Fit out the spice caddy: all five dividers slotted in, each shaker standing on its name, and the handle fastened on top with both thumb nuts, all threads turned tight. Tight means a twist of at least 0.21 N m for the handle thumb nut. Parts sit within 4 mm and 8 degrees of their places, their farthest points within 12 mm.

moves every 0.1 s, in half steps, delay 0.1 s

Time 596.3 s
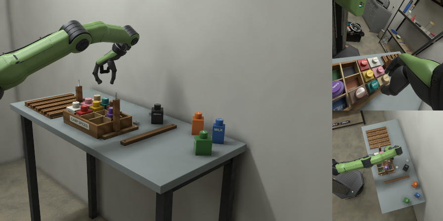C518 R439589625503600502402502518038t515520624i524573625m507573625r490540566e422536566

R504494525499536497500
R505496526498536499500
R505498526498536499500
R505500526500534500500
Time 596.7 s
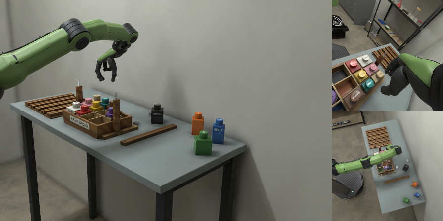C518 R441588630504600500410504542040t515520624i524574625m507574625r490540566e422535565

R504500525500530500500
R504500521500526500500
R503500515500520500500
R503500511500514500500
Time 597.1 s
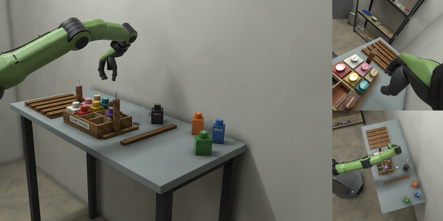C518 R442588635504600498421505561040t515520624i524574625m507574625r490540566e422534565

R500500507500508500500
hold
hold
R500498500
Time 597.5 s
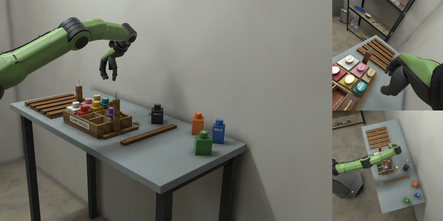C518 R442588637504600497426505567040t515520624i524574625m507574625r490540566e422534565

B501500499
B505500491
B513500476
R503502499 B522499457
B530498442
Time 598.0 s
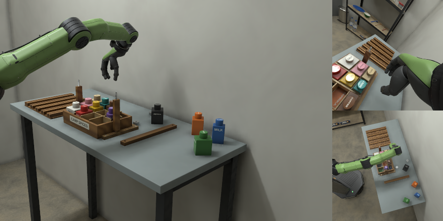C518 R445588635504600497427505568040t515520624i524574625m507574625r490540566e423534564

B536498433
R503500499 B538498431
B537498432
B533498437
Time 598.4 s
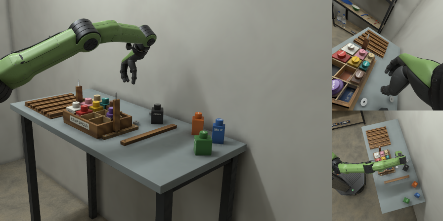C518 R468588623503600497441504580040t515520624i524574625m507574625r490540566e434534557

B527499449
R498498499 B518499465
B509500483
R495498501
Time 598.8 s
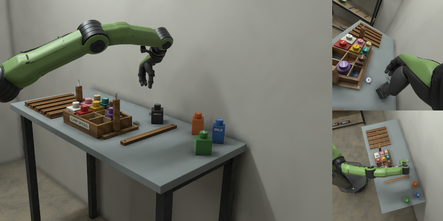C518 R486588611502600496454504588040t515520624i524574625m507574625r490540566e441534550

R495498501
hold
hold
hold
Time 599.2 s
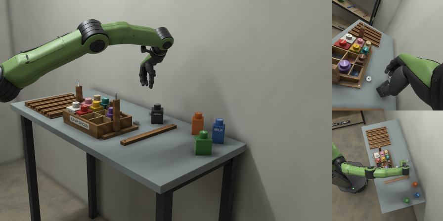C518 R485588610503600496454504589040t515520624i524574625m507574625r490540566e441534550

hold
R501500503500504500500
R505502507500510500500
R509504512500518500500
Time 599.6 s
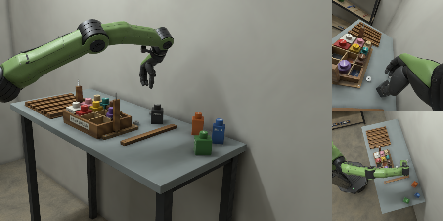C518 R486588610502600496455504589040t515520624i524574625m507574625r490540566e441534550

R511504518501524503500
R513506521501530503500
R516506523501532503500
R517510526501534503500
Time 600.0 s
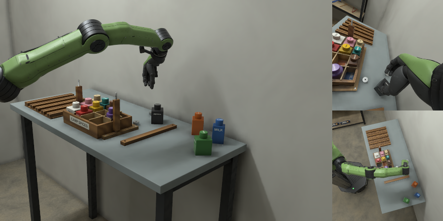C518 R488589613500600496470504595040t515520624i524574625m507574625r490540566e441534550

R519512527502536504500
R519514527502536504500
R519516527502536504500
R521522528503536502500
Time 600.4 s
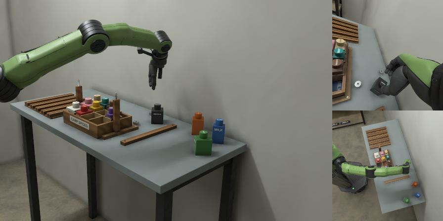C518 R491591619497600497494502600040t515520624i524574625m507574625r490540566e441535552

R519530527503534502500
R516542523503530502500
R512548519503524499500
R506546510501514498500
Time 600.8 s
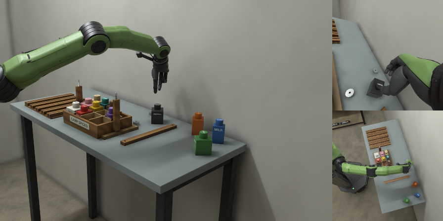C518 R495597624495600500518501598040t515520624i524574625m507574625r490540566e441536555

R502536504501506498500
R500522500501502498500
hold
hold
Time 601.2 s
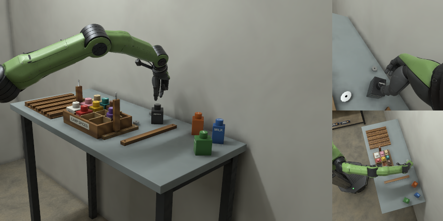C518 R496605626496600502525500597040t515520624i524574625m507574625r490540566e442538555

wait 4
R500498500
hold
hold
hold
R501514503499502497500
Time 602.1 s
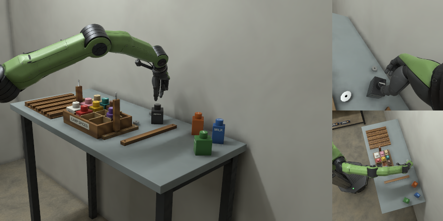C518 R496605625496600502525499597040t515520624i524574625m507574625r490540566e442538555

R501530503
R499540502498502496500
R500538500498502496500
R500532500499504497500
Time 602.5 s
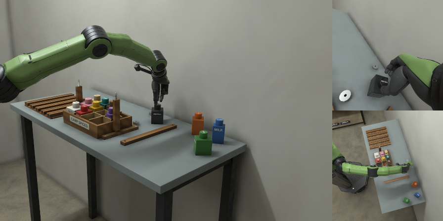C518 R496611626498600501526500597040t515520624i524574625m507574625r490540566e442539556

R500526500499502497500
R500514500
hold
hold
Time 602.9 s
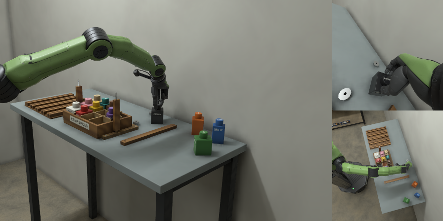C518 R496615626500600500527500596040t515520624i524574625m507574625r490540566e443541556

Rt500505500i500495500m500495500
hold
Rt500505500i500495500m500495500
Rt500504500i500495500m500495500
Rt500504500i500495500m500495500
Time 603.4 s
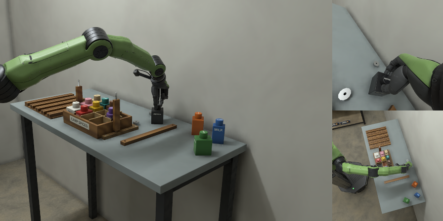C518 R496615626500600500527500596030t515524624i524569625m507569625r490540566e443541556

Rt500504500i500495500m500495500
Rt500499500i500495500m500499500
Rt500504499i500498499m499498499
Rt501509498i499497499m499496498r500501498
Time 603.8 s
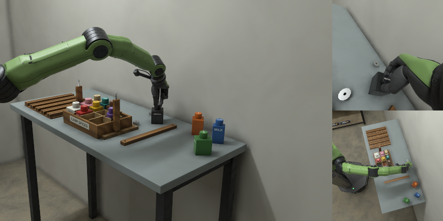C518 R496615626500600500527500596026t515524625i524565626m507566626r490540566e443541556

Rt501512497r500500497
Rt501509498
Ri500496499m500496499r500500497
Ri500495499r500500497
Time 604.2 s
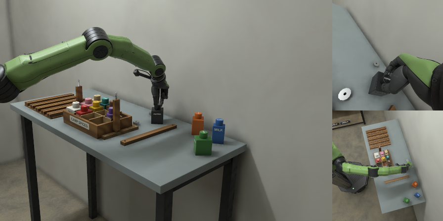C518 R496615626500600500527500596024t515527624i523565626m506565625r490540563e443541556

hold
Rt500509498r500500497
R499492502
R500478500501500503500r500501497
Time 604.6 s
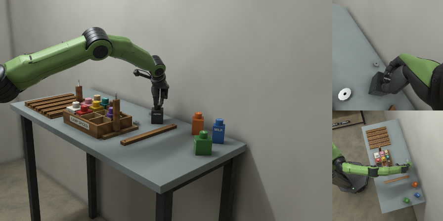C518 R496615626500600500527500596024t515527624i524565626m506565625r490540560e443541556

R497460501505498503500m500495498
R492442502510496503500t501510498r500501498
R481444505515498502500i499495498r500501498
R470464512523502500500t501512497i499494498
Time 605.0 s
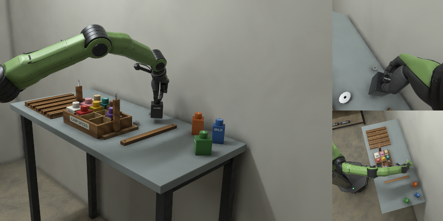C518 R495607626497600505526496597023t515527624i524565626m506565625r490541557e442538554

R460488514530506497500r500501499
R457502510532508493500m500495498r500501499
R458510505530508492500
R456514500527510493500
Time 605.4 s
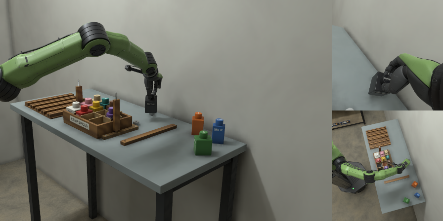C518 R488605630501597525529476593023t515527624i524565625m506565625r490543556e443535542

R457514498525512494500
R463514497522510494500
R471512495516508496500
R478512494511506497500
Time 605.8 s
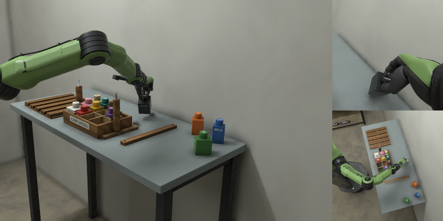C518 R480608630508591540534460585023t515527624i524565625m506565625r490543555e446540529

R486504496506506497500
hold
R497500501502500501500
R500498500
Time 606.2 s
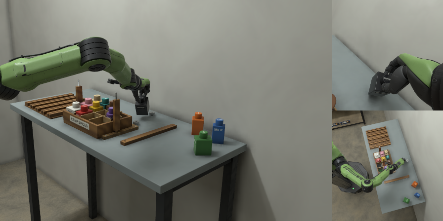C518 R478609629511589544536456582023t515527624i524565625m506565625r490543555e447544525

hold
hold
R498496499
R498492499
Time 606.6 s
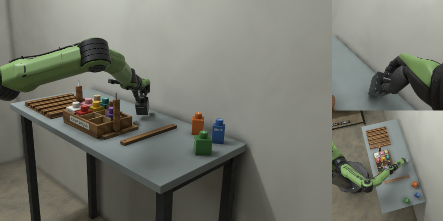C518 R478609629510589544536456582023t515527624i524565625m506565625r490543555e447545525

R498484499e501486498
R500476500e500478500
R500468500e500470500
R498462499e500464500
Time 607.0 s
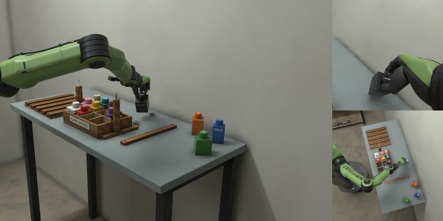C518 R478605629510589544536456582023t515527624i524565625m506565625r490543555e447542525

R498456499e501458498
R498450499e501454498
R500442500e498452499
R500442500e498452499
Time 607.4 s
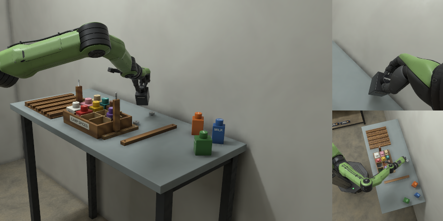C518 R478596629510589544536455582023t515527624i524565625m506565625r490543555e447533525

R498446499e498452499
R498448496e501454498
R499450497e501454498
R499448497498502499500e500454500
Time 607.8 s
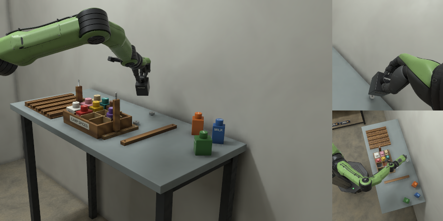C518 R478585630510589545536455582023t515527624i524565625m506565625r490543555e447523525

R497450498e500452500
R497450498e500454500
R498450496e500454500
R499448497e500454500
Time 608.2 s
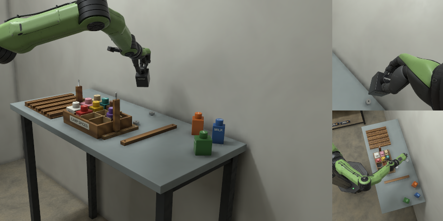C518 R478575630511589545536455582023t515527624i524565625m506565625r490543555e447513525

R499448497e500454500
R499450497e500454500
R498452496e500454500
R498450496e500454500
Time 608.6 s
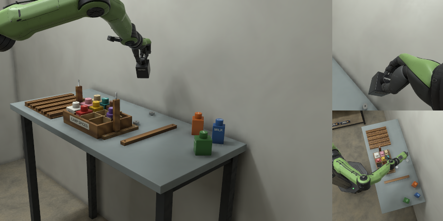C518 R478565630510589545536455582023t515527624i524565625m506565625r490543555e447503525

R498450496e500454500
R499448497e500452500
R499448497e500452500
R497450498e500452500
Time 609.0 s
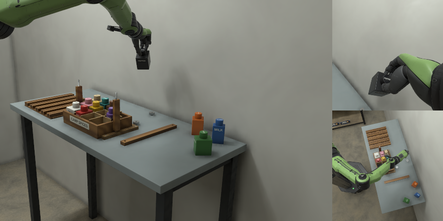C518 R478555630510589545536455582023t515527624i524565625m506565625r490543555e447493525

R497448498e500452500
R498450496e500454500
R499448497e500454500
R499450497e500454500
